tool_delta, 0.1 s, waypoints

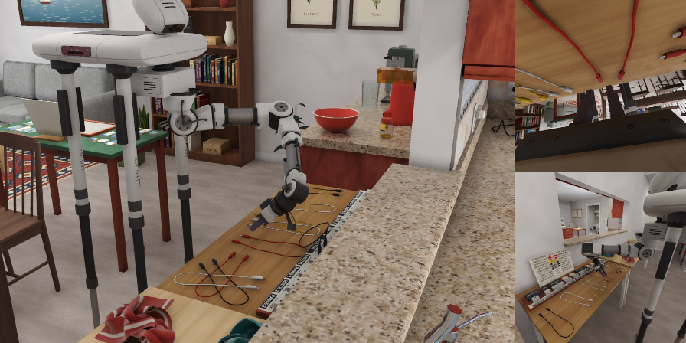R -13 788 1664, -61 71 35, -49 0 -87, 24. Base. Camera 1564, 0 33 94, 100 1 0

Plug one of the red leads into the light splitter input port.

R501499544496500496500 B500500500
